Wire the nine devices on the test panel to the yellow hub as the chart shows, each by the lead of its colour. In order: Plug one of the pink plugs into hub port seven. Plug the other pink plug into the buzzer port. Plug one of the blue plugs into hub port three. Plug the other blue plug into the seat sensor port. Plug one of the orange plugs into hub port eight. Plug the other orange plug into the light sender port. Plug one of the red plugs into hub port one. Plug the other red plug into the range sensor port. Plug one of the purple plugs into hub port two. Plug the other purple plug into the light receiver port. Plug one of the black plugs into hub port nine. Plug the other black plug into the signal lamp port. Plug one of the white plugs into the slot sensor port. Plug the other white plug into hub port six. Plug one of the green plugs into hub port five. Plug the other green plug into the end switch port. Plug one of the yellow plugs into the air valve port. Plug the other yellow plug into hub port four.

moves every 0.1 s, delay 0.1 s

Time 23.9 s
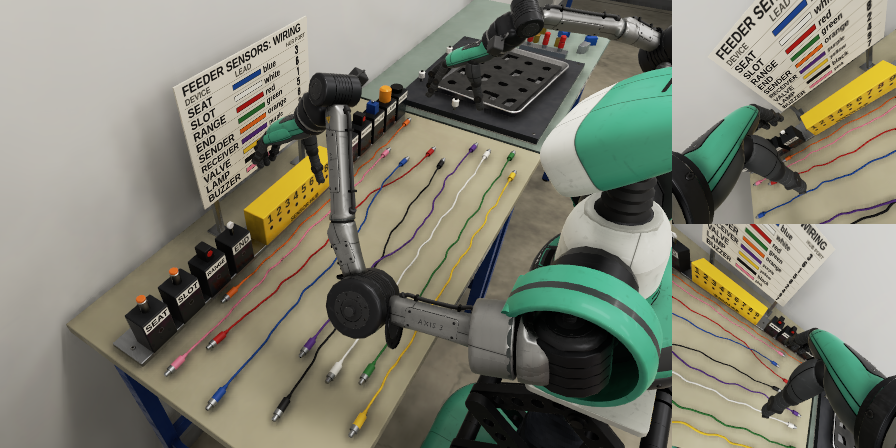C543 R565634495500600500416500554096t515488623i521606624m504606625r487607622l472604602e669604488 L479638436500600500584500446096t515512623i521394624m504394625r487393622l472396602e511652369

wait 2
L500501500
R500501500e501495500 Le502498497
Re502492500 Le503496496
Re502489500 Le504495495
Re502489501 Le505496494
Re502487501 Le505494493
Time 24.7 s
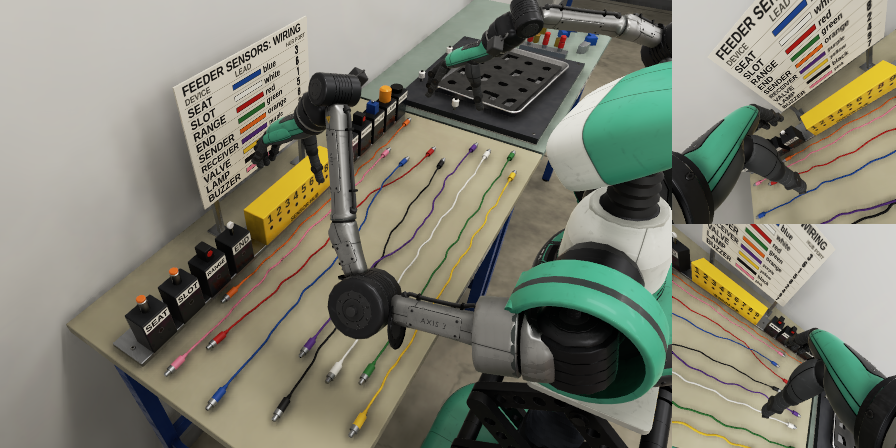C543 R565635495500600500416500554096t515488623i521606624m504606625r487607622l472604602e670602488 L479638436500600500584500446096t515512623i521394624m504394625r487393622l472396602e512651367

Re502485500 Le506493492
Re502484500 Le506493492
Re502482500 Le507491491
R500500501e502481501 Le507490491
Re501480501 L500501500e507490491
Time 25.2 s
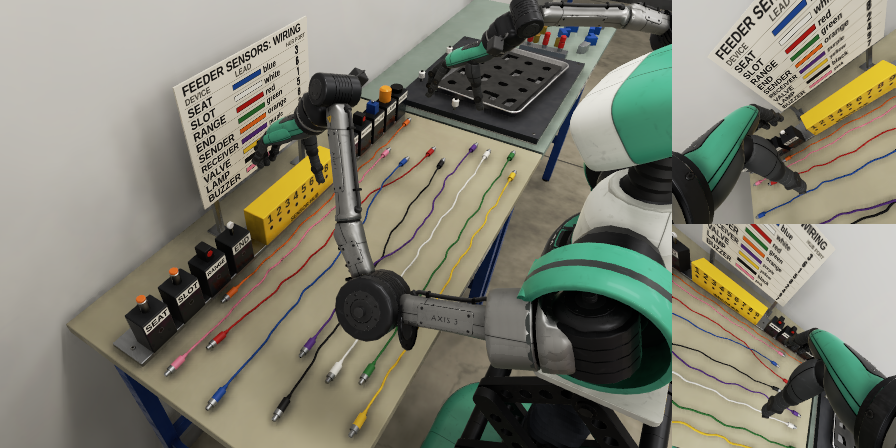C543 R565634495500600500416500554096t515488623i521606624m504606625r487607622l472604602e671593488 L479638436500600500584500446096t515512623i521394624m504394625r487393622l472396602e515647363

R500501500e501480501 Le507490491
Re500480501 Le507490491
Re500480501 Le507489491
R500500500e499479501 Le507489492
Re499479501 Le507488492
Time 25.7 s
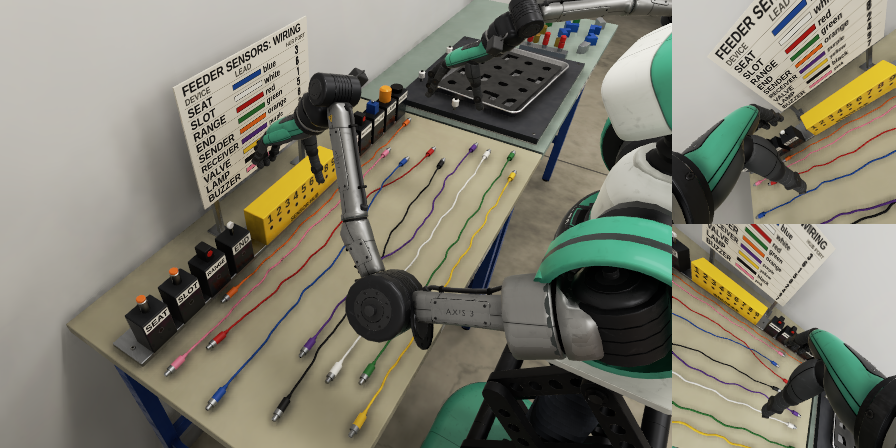C543 R565635495500600500416500554096t515488623i521606624m504606625r487607622l472604602e672583488 L479638436500600500584500446096t515512623i521394624m504394625r487393622l472396602e519641359

Re498480501 L501500500e506489492
R500500500e498482501 Le506490493
Re498484501 Le505491495
R500499500e498487501 L499499500e504492495
R500499500e499489501 Le503493496
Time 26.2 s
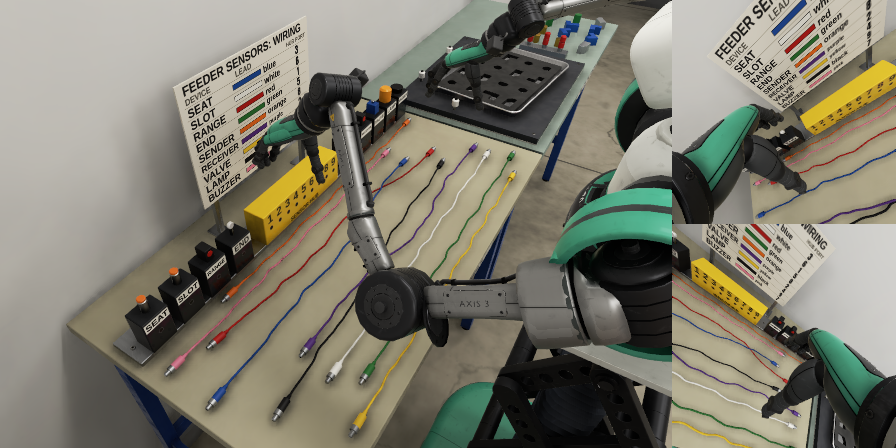C543 R565635495500600500416500554096t515488623i521606624m504606625r487607622l472604602e671572488 L480638436500600500584500446096t515512623i521394624m504394625r487393622l472396602e522635355

Re499492501 L500499500e503495497
Le502496498
R500499500
hold
hold
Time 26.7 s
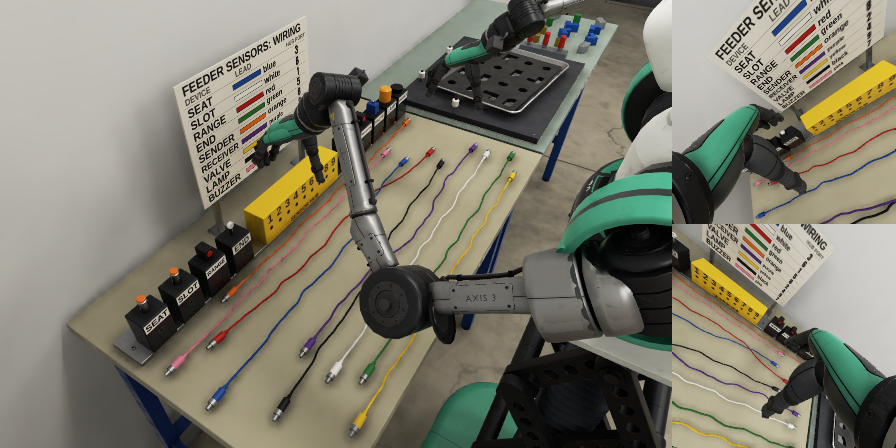C543 R565634495500600500416500554096t515488623i521606624m504606625r487607622l472604602e670568489 L479638436500600500584500446096t515512623i521394624m504394625r487393622l472396602e523633354

hold
hold
hold
B501498500
B507489500
B516476500
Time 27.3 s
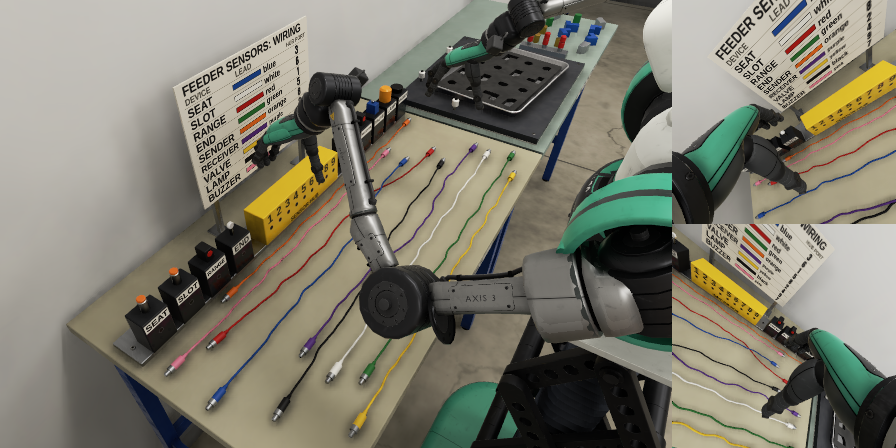C543 R565634495500600500416500554096t515488623i521606624m504606625r487607622l472604602e670569489 L479638437500600500584500446096t515512623i521394624m504394625r487393622l472396602e523633354

B524464500
L500502510 B527459500
B525461500
B519471500
B511484500
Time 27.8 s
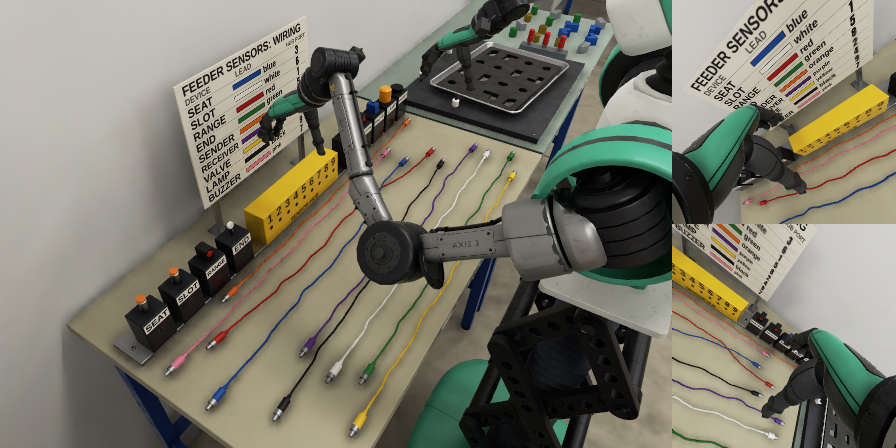C543 R565636520500600499416501554096t515488623i521606624m504606625r487607622l472604602e670569510 L479638461500600499584500446096t515512623i521394624m504394625r487393622l472396602e523633375

hold
hold
hold
hold
hold
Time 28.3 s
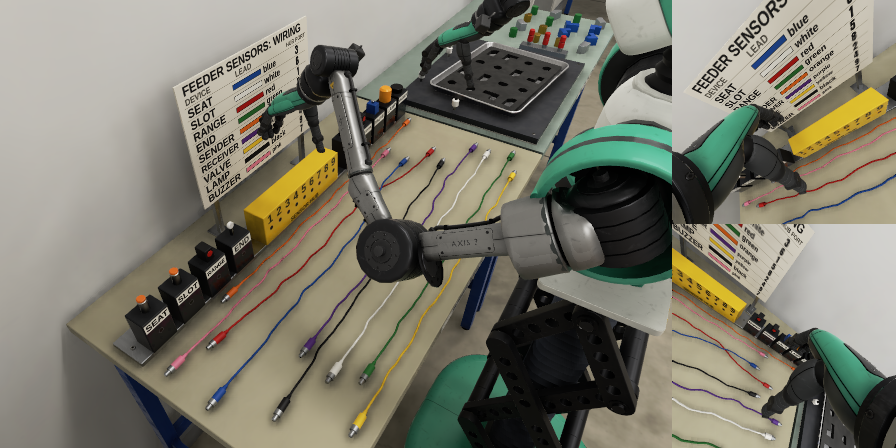C543 R565634519500600500416500554096t515488623i521606624m504606625r487607622l472604602e670569514 L479637460500600500584500446096t515512623i521394624m504394625r487393622l472396602e523633379

hold
hold
hold
hold
hold
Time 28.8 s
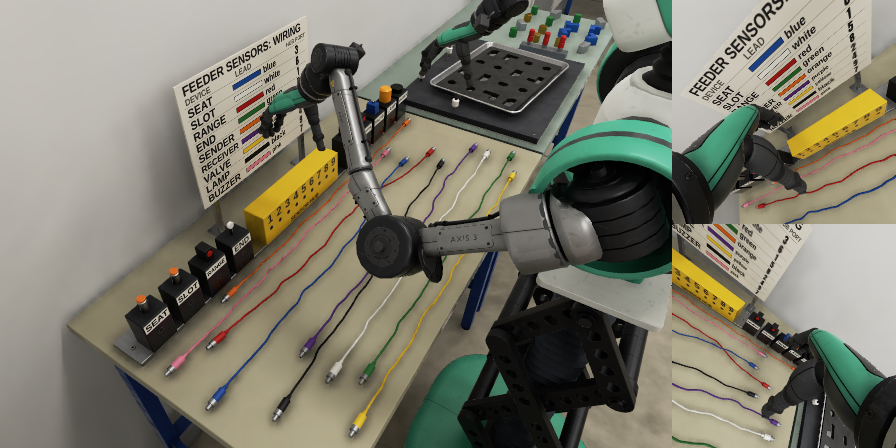C543 R565634520500600500416500554096t515488623i521606624m504606625r487607622l472604602e670569515 L479638462500600500584500446096t515512623i521394624m504394625r487393622l472396602e523633380

hold
Li499500500m500510500r500504501
Li497500500m500534493r500524499l501512505
Li495500500m501555471r501557481l504543504
Li495500500m502548457r502559455l507562480
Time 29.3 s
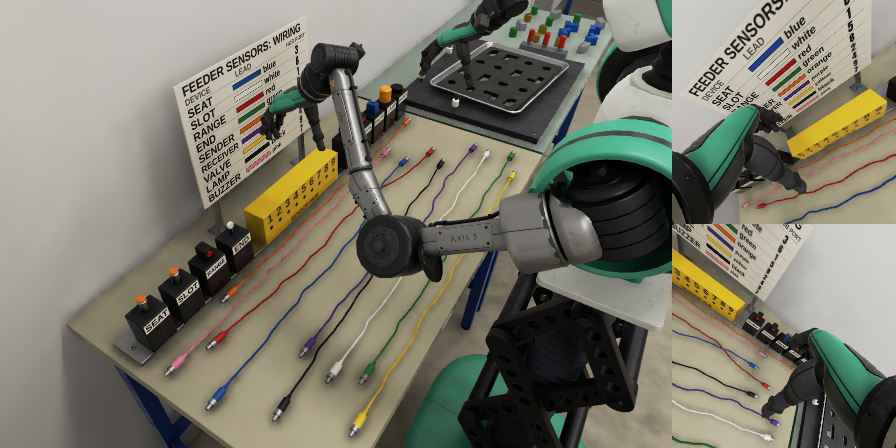C543 R565634521500600500416500554096t515488623i521606624m504606625r487607622l472604602e670569514 L479638462500600500584500446090t515512623i519394624m504419622r487411622l473404606e523633380

Lm502525462r503537450l505549456
Lr501510468l502521458
Lm500502493r501501489l500501477
Lm500501495l501500495
Lr500499496l501499497
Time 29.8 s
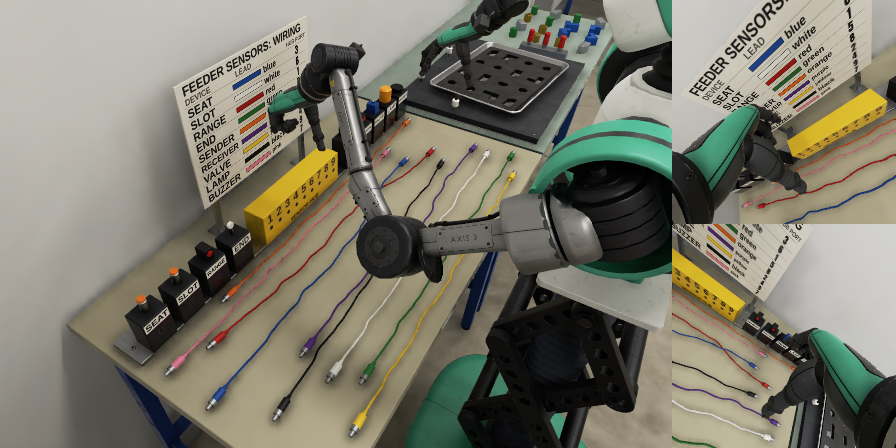C543 R565634521500600500416500554096t515488623i521606624m504606625r487607622l472604602e670569514 L479638462500600500584500446072t515512623i515395624m506457578r490460570l478461562e523633380

Ri499500500m500496500
Ri497500500m500476497r500484501l500495502 Lr500500498
Ri496500500m501450480r500456492l502471507 Lr500500499l500500499
Ri495500500m502446456r502438465l506442491
Rm502467457r503454448l507442463
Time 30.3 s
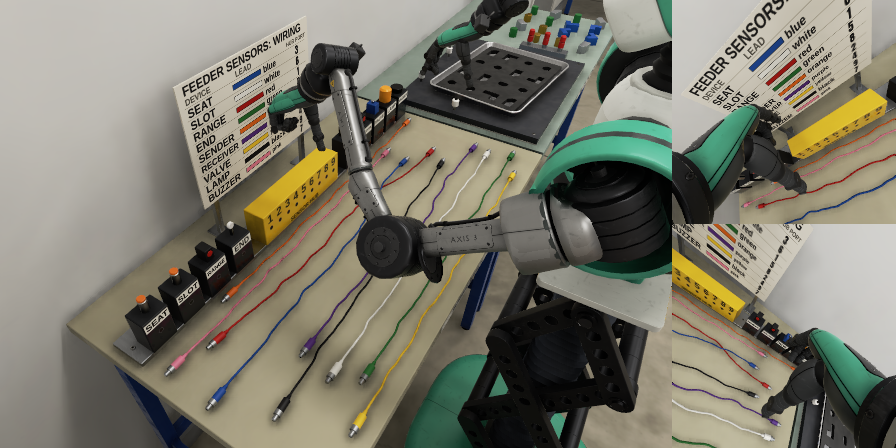C543 R565634521500600500416500554082t515488623i518605624m505566613r487573618l473584608e670569514 L479638462500600500584500446072t515512623i515395624m506457574r490460566l479461560e523633380

Rm501488475l505469455
Rr501497481l501494468
Rm500499495
Rr500500496l500500495
hold
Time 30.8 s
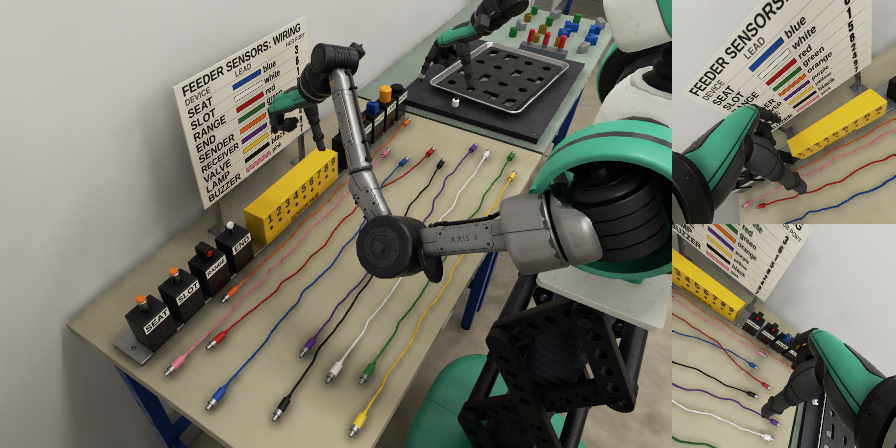C543 R565634521500600500416500554072t515488623i515605624m506544576r490539569l479539561e670569514 L479638462500600500584500446072t515512623i515395624m506457574r490460566l479461560e523633380

hold
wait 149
R500500501
R501501504
R502503509501501501500
R504506516503502501500e506515504
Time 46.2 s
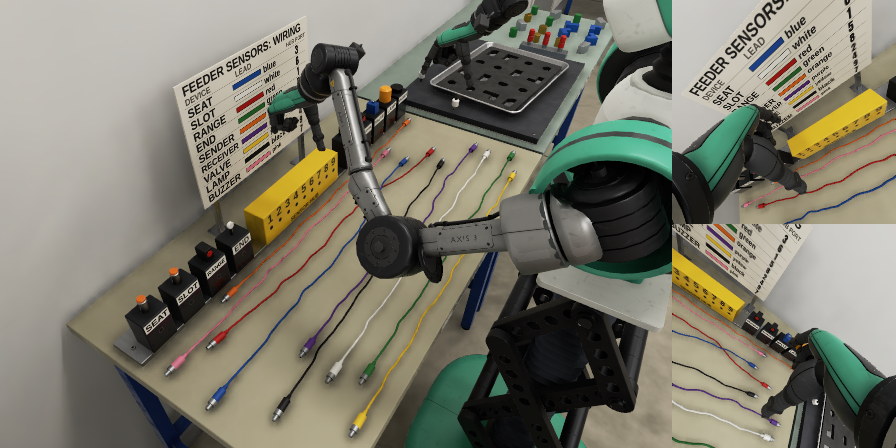C543 R565635522500600500416500554072t515488623i515605624m506544574r490540567l478539559e670569515 L479638462500600500584500446072t515512623i515395624m506457574r490460566l479461560e523633380

R506509522504503502500e508521504
R507514527504504502500e509528505
R509518531505505501500e510534505
R511523533505506500500e511538504
R512529533506506500500e508544503
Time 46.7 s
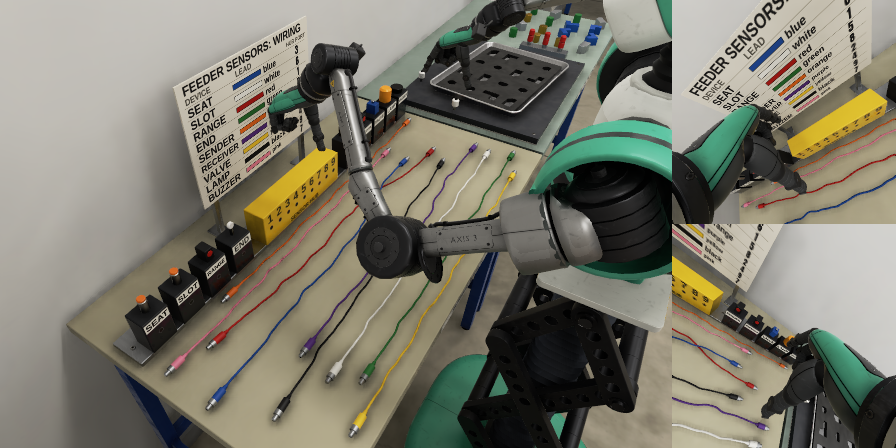C543 R569642535498600507420494559072t515488623i515605624m506544574r490540567l478539559e674581517 L479638462500600500584500446072t515512623i515395624m506457574r490460566l479461560e523633380

R512534531507505499500e508549501
R512538528508505498500e504551498
R511541524509504496500e503557494
R508541519510503495500e497558491
R504539514511501493500e493557488
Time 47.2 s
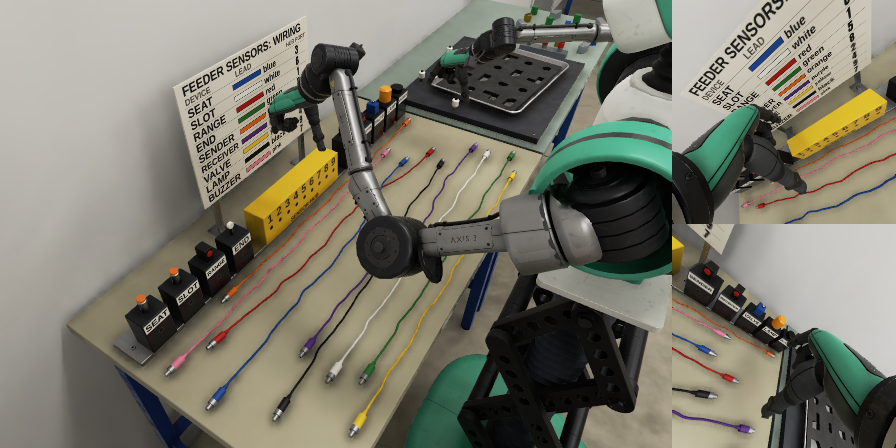C543 R575661550503598520425489565072t515488623i515605624m506544574r490540567l478539559e677607516 L479637462500600500584500446072t515512623i515395624m506457574r490460566l479461560e523633380

R499537508511500492500e487558485
R495533502512499491500e482557482
R490529496512499489500e477554479
R486525491511498489500e472550477
R483520486510498489500e469544475
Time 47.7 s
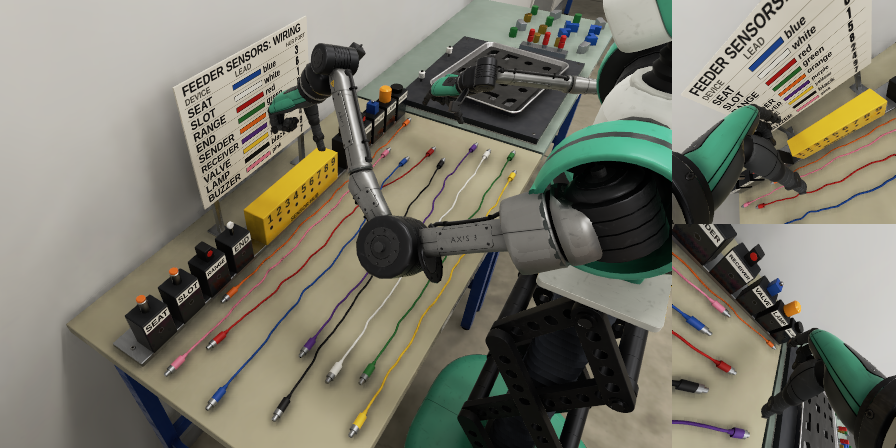C543 R573679553518591538422489562072t515488623i515605624m506544574r490540567l478539559e670636508 L479638462500600500584500446072t515512623i515395624m506457574r490460566l479461560e523633380

R481517482509498489500e468539474
R479511479508497489500e467533475
R478506477508497490500e468527475
R478502477507498491500e469522476
R479499477506498493500e472517478
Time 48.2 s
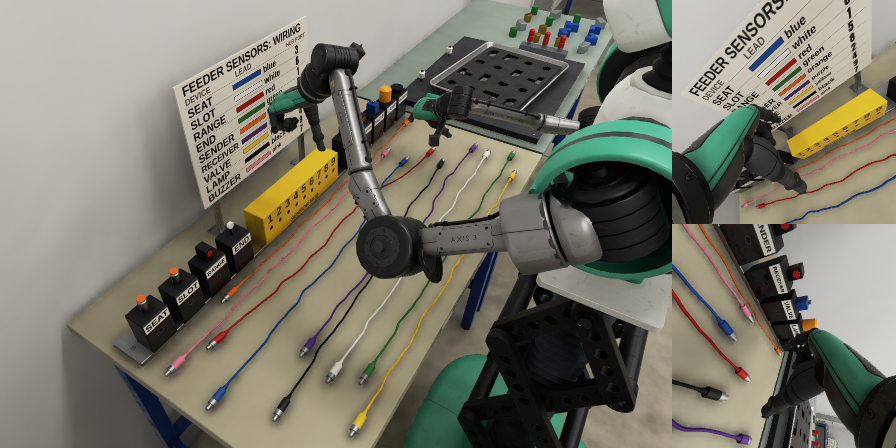C543 R563685543532579552418496557072t515488623i515605624m506544574r490540567l478539559e653656495 L479638462500600500584500446072t515512623i515395624m506457574r490460566l479461560e523633380

R482498479505498494500e476514480
R485496482504498495500e480510483
R488496485503499496500e484507487
R492496490502499497500e488504491
R496498494
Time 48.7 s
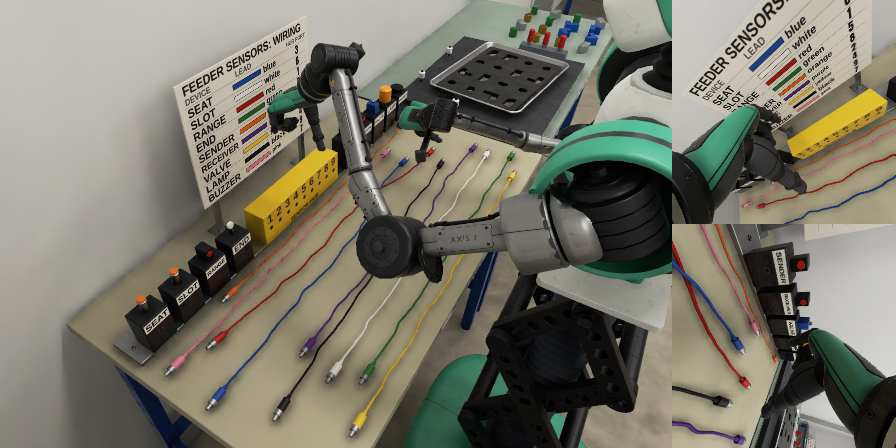C543 R555683534538572559416500554072t515488623i515605624m506544574r490540567l478539559e641662485 L479638462500600500584500446072t515512623i515395624m506457574r490460566l479461560e523633380

hold
hold
R500499500
hold
hold
R500500500
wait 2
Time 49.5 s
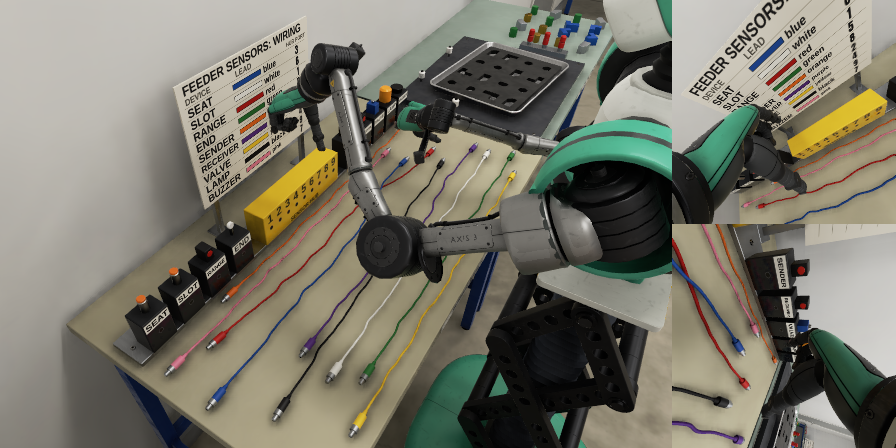C543 R554682533538571559416500554072t515488623i515605624m506544574r490540567l478539559e639663484 L479638462500600500584500446072t515512623i515395624m506457574r490460566l479461560e523633380

R499501500t500504501i500491502 L496504493499500501500t500496501i500509502
R498502501t500509502i500485502 L491509485497500502500t500491502i500515502
R497502502t500511501i500484501 L484515474495500503500t500489501i500516501
R496503502501500500500t500513500i500489500 L478520465493500505500t500487500i500511500
R494505503t500510500i500489500 L475524459492500505500t500490500i500511500
R492506504t500511500i500488500 L474524458491500505500t500489500i500512500
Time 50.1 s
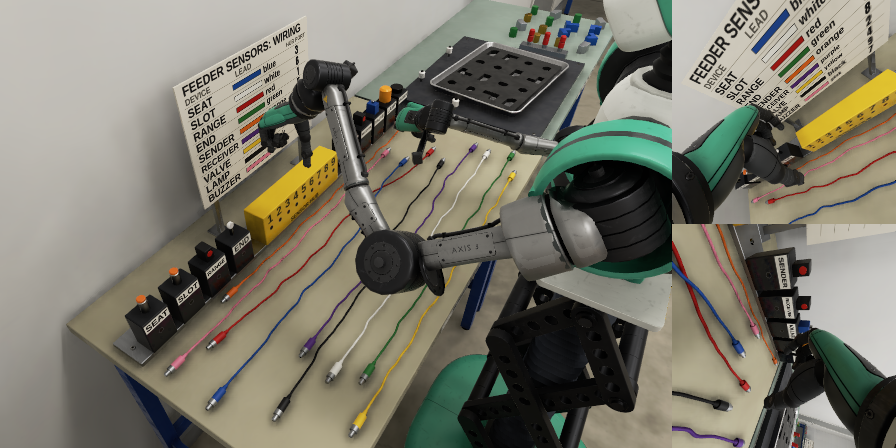C543 R553684533538571559416500554050t515500625i515588625m506544574r490540567l478539559e638663484 L473644452495600493584500446050t515500625i515412625m506457574r490460566l479461560e522635372

R492507506t500512500i500489500 L474524459491500505500t500488500i500511500
R491509507t500510500i500488500 L475524459491499506500t500490500i500512500
R490509507500500500500t500510500i500495500 L475525458492499506500t500490500i500506500
R490509507t500509500i500494500 L475524458492500506500t500491500i500506500
R490509506t500510500i500496500 L474524458492500505500t500490500i500504500
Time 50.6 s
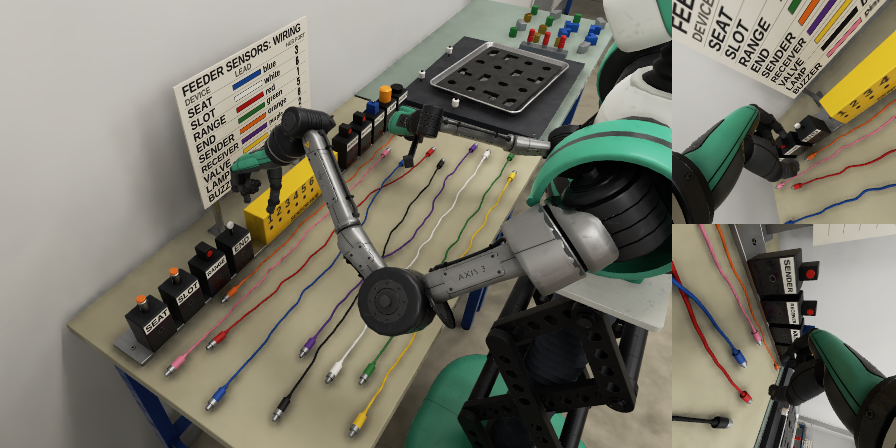C543 R549688536538570560416500554026t515516625i515571626m506543574r490540567l478539559e634662484 L459656429486596477584500446026t515484625i515429626m506457574r490460566l479461560e523638356

R491508506t500501499i500495499r500501499 L474524459491500505500t500499499i500505499
R491509507t500507498i501489497m500500498r500501498l500501499 L475525459491500506500t500493498i501511497m500500498r500500498l500500498e503497475
R490509507t500503500i500499500m501500500r500500499l501500500 L475525459492500506500t500497500i500501500m500499500r500500501l501500500
R490509506t500506499i500497499m500500499 L475525458492500506500t500494499i500503499r500500499
R490509506t501510498i501492498m500500497r500500498l500500498 L475525458492500506500t501490498i501508498m500500498r500499498l500499498
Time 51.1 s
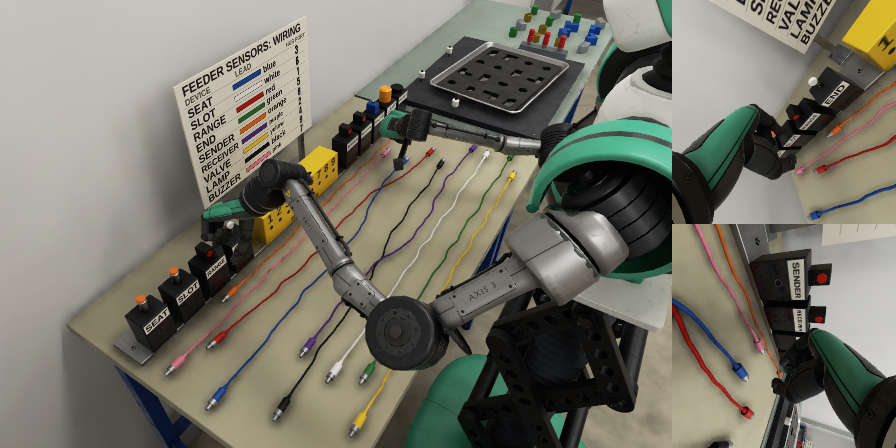C543 R543693540538570560416500554011t515527624i516562624m506543573r490540565l479539559e629661485 L445669407476590463584500446011t515473624i516438624m506457573r490460565l479461559e525637342

R491508507t500499500i500502500m499500501r500500501l500500501 L475525458491500506500t500501500i500498500m500500501r500500501l500500501
R491509507t500502500i500499500m500500501r499500500l500501500 L475526458491500505500i499494502r500500501l500500501
R491508506t499495502i499508502m500500502r500500502l500500501 L475526459492500505500
R492507505m500500501 L477527461492500506500
R494505504 L482533470492500506500t500500501
